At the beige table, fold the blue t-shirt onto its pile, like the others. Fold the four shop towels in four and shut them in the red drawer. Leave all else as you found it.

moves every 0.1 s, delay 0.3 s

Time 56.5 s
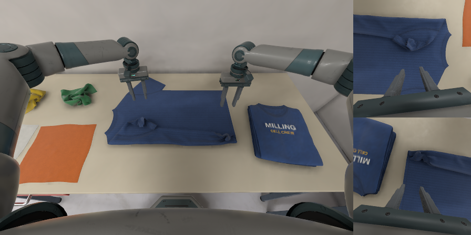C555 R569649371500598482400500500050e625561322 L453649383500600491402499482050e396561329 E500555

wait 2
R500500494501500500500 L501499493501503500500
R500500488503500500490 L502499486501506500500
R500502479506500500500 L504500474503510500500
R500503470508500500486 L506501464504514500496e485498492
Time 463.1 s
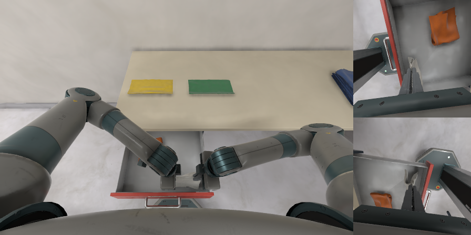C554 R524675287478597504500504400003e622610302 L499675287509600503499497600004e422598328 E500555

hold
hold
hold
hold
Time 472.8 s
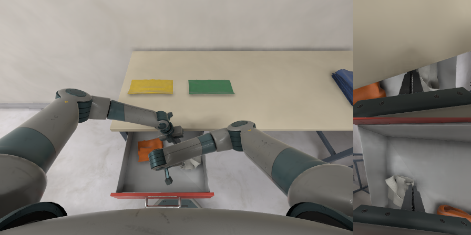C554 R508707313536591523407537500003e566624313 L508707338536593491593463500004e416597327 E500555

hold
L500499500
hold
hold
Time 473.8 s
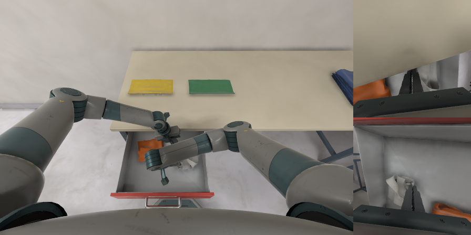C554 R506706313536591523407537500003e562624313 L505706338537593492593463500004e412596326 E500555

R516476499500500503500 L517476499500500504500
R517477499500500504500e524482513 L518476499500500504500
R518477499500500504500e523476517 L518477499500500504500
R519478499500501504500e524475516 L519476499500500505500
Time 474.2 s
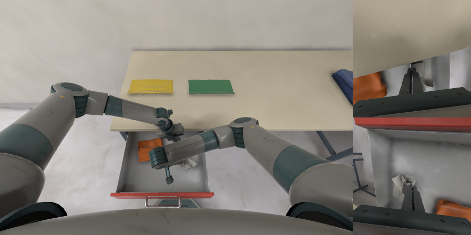C555 R509699313532592523406533499003e567621315 L509699338534594492594466501004e415592328 E500555

R519478499499501505500 L519477499501500505500
R519479498499501505500 L519478499501500505500
R517482498 L517481499501500505500
R514486499500500503500 L514485499500500504500
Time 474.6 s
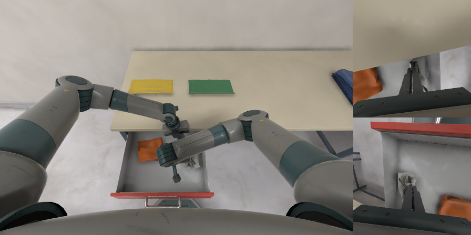C555 R515693313528593524404529500003e575616319 L514693338530595492595470501004e420588332 E500555

R509491499
L504495500
hold
hold
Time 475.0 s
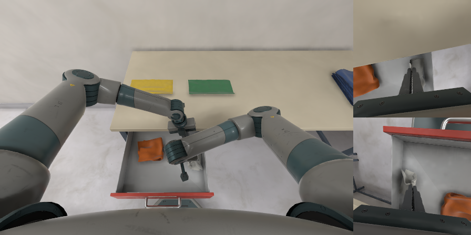C554 R519688313524594523403525500003e582612321 L519687338525596492597475501004e426584334 E500555

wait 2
R496501499 L496501499500500499500
R491503499499500498500 L491504499500501498500
R483508498499500497500 L484509499500501497500
R478512498500500495500e467507502 L478513499500501496500
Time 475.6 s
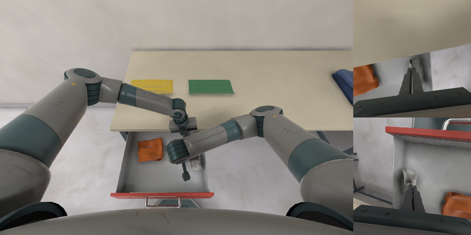C555 R520687313524594523403524500003e584611321 L520687338525597492597475501004e428584335 E500555

R475516498500500495500e460503505 L475516499500500495500
R474518499500500495500e457498507 L474518499500500494500
R476520499500500495500e459499504 L476521499501500494500
R477522499500500495500e462504499 L478523499501500495500
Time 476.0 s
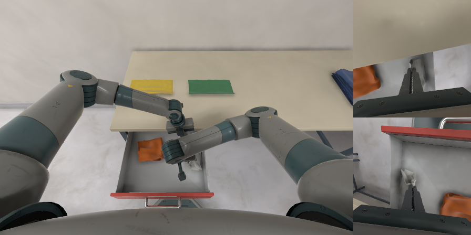C555 R516689313526594522404527500003e579613321 L516689338527596491596473500004e423585334 E500555

R479524499500500495500e465509494 L479525499501500495500
R480525499500500495500e467511491 L480525500500500495500
R480525499500500495500 L480525500500500495500
R480524499500500495500 L480524500500500495500
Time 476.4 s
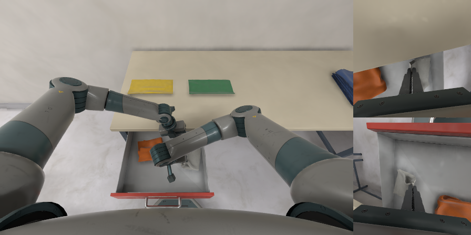C555 R509695313532592522405533500003e566613322 L509695338533594491594467500004e415589330 E500555

R482520498 L482521499501500496500
R486515498500500497500 L486516499501499496500
R492509499 L492509500
hold
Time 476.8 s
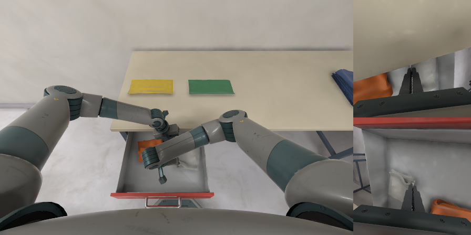C555 R503703313537590522408538500003e556617319 L503703338537592491593462500004e409594326 E500555

L499501500500500500500
hold
hold
hold
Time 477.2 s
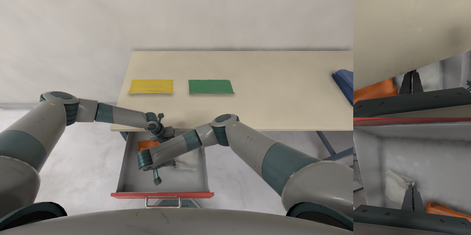C554 R500707313540589522409541500003e550619316 L500707338541591492591459500004e406597323 E500555

hold
R501499499500500500500
hold
hold
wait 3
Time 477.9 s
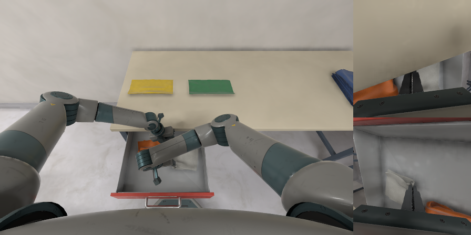C554 R499707313540589522409541499003e550619316 L499707338540591491591459500004e406597323 E500555

hold
hold
R501499499500500500510 L500500500500500500505
R501499499500500500507
hold
R500499500500500500497 L501499498
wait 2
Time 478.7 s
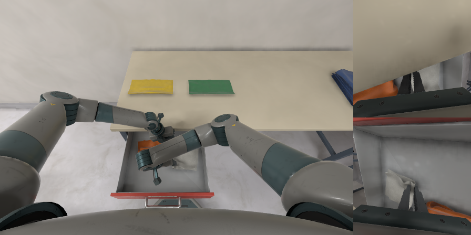C554 R499707312540589522409541499013e550619316 L499707338540591491591459500008e406597323 E500555

R501499499500500500510 L501499499500500500510
hold
hold
R498500499501500501500 L498499499
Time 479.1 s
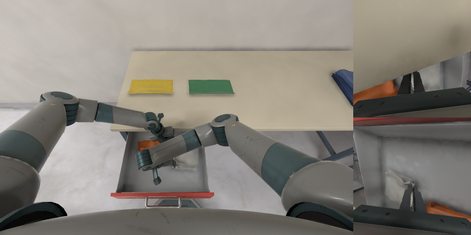C554 R499707313540589522409541499008e550619316 L499707338541591491591459500008e406597323 E500555

R492501499501500502500 L493498499
R486499499501500504500 L487495499500500503500
R482493499501500506500 L483490499500500506500
R484484499501500510500 L484483499500500509500
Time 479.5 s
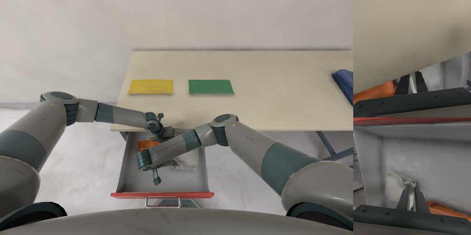C554 R499707313540589522409541499018e550619316 L499707338541591491591459500018e406597323 E500555

R488476500500500513500 L487476498500500512500
R493471500500500514500 L492471499501500514500
R497468499500500515500e530486514 L496468499500500515500
R498467499500500514500 L498467499500500515500
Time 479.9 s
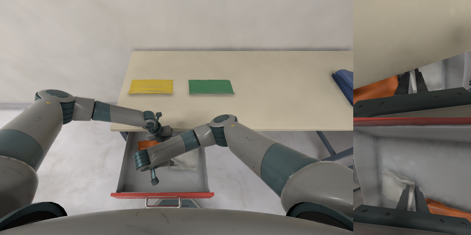C554 R495706312535591523407536500018e549619316 L495705338537593491593463500018e404594323 E500555

R499466499500500513500 L498466499500500514500
R499470499500500511500 L499469499500500512500
R500475499500500509500 L499474499500500510500
R500482499500500506500 L500482499500500507500
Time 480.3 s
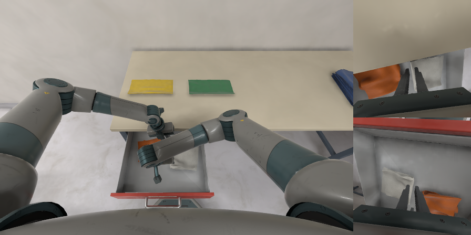C554 R493696312521595523402522500018e558615320 L492696338523597492597477500018e407586328 E500555

hold
hold
hold
hold
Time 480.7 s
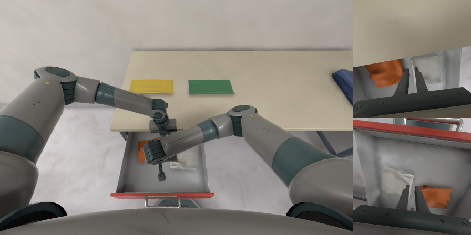C555 R492688312511597523401511500018e564612322 L492688338512599492599488500018e411579332 E500555

hold
hold
R501500499
R502500499 L502499499
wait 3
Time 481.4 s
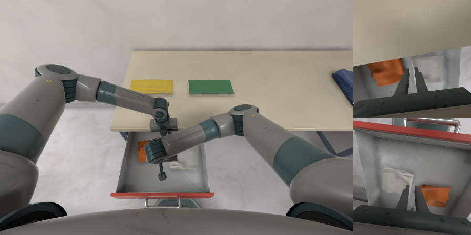C555 R492687312510597523401510500018e565612323 L492687338510599491599490500018e412578333 E500555

hold
R503499498500500501500 L499495499500498501500
R505499496500500501506 L497490499500495501503
R509499493 L494481500500490503500e495486502
R513500490499500502506 L492474500499486504500e494481503
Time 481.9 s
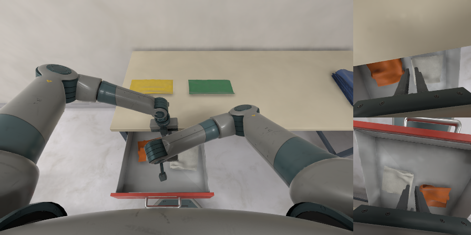C555 R492687312510597523401510500018e566612322 L492687338510599491599490500018e412578333 E500555

R517500488 L489466501499481505500
R520501486499500503506 L486461501499477506503
R520501486e523501497 L485459502499475506500
R519501486499501503505e523500497 L484462503498474505500
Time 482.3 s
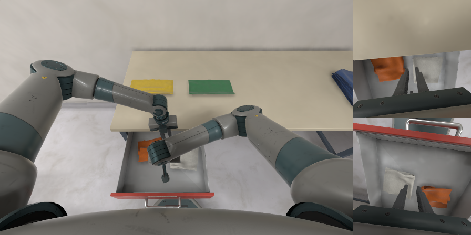C555 R495687310508597522400509499030e568612322 L491682338509599492599492511021e411575333 E500555

R517501487 L485468503498474504500
R515501489499500502503 L486475504498474503504
R513502490499500502500 L486481506499474502500
R511503492499500502503 L486485509499473500500
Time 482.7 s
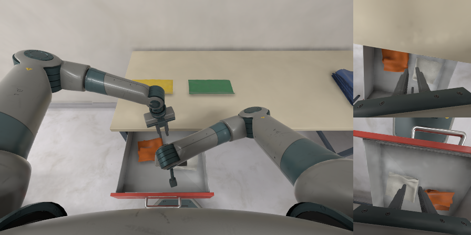C554 R501688306506598521400506500041e575613321 L486670339505600493593498536024e407568333 E500555

R510504492 L486487513499473499500
R509504493499500501504 L486488517499473499504
R509505493499500501500 L486490521499473499500e484496493
R509505493499500501503 L486490524499473499500e486494494
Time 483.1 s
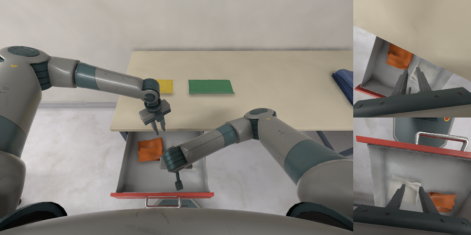C555 R505689304504598520400504500047e580614320 L481664341506600493580500561028e402564332 E500555

R509506493499500502500 L487491527499473498500
R508507493500500502503 L487491529499473498504
R507507494 L488492531499473497500
R507508494500500501504 L488493532499473497500
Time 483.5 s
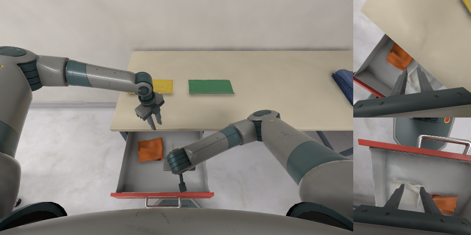C555 R507690302503598519400503500054e584615318 L477661348509599494559500581032e396563329 E500555

R507508495499500501500 L488493534500473497500
R506508495499500501503 L489494534500473497504
R506508496 L489494535500473497500
R505508496499500501503 L490495535500473497500e497501498
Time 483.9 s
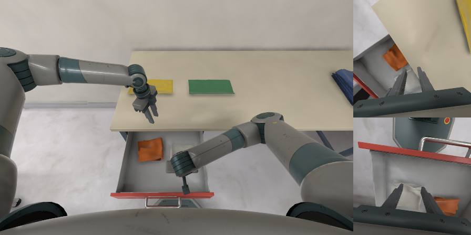C554 R510693300501598519400501500061e587616317 L473659357514599495534500594036e392562327 E500555

R505508497 L491496535500473497500
R504508497499500501503 L492496534500473497504
R503508498 L493497533500473497500
R503507498 L493498531500473497500
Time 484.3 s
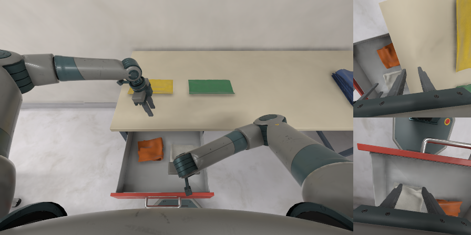C555 R511695299500598518400500500067e590617315 L470658368517598499506500600040e390563326 E500555

R502507499 L494499529501474497500
R502507499e501499501 L494499528501474498500e505502503
R502507499e501499501 L494500528501473498500e506501503
R502507499499500500500 L495500528501473498504
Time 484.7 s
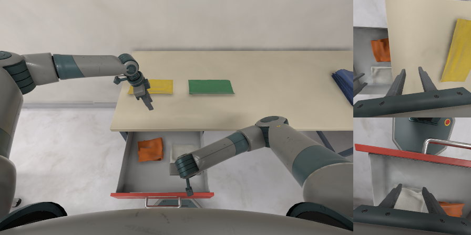C555 R512698299500598517400500500070e591618314 L467657378520598504477500597044e390564326 E500555

R502507499 L495501528502473498500
R502507499499500500503 L495502528502473498500
R501507499 L495503528503473498500
R501507499 L495503528503473498500
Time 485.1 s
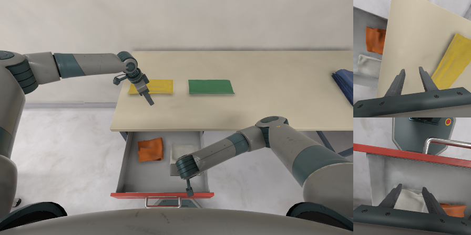C555 R513700299499599517400500500070e591618314 L465657387520597511451501587048e391564326 E500555

R501507499499500500500 L496504528504473498500
R502507499 L496505528504473498504e513504506
R502507499 L497506528504474498500
R501507499 L497506528504474498500
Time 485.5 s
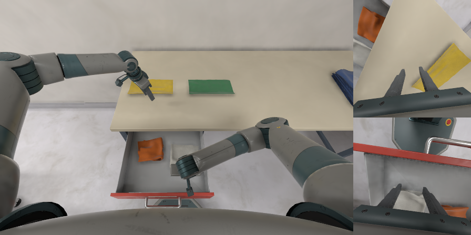C555 R513703299499599516400500500073e592618313 L464659396518597518428500570048e393565327 E500555

R501507499 L498507528504473499500
R501507499499500500503 L497508527504473499500
R501507499 L497509528504473499500
R501507500 L498509527505474499503
